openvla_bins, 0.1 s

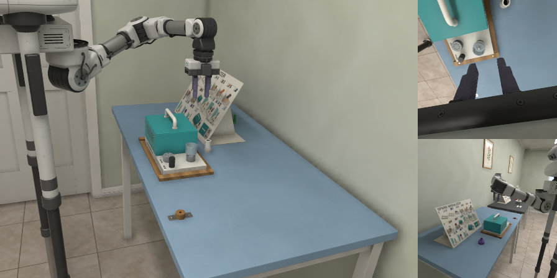R -28 -157 1274, -7 91 41, 93 -9 36, 32. Base. Camera 1490, 7 -91 -41

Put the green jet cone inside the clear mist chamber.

134 112 131 128 128 128 72 128 128 128
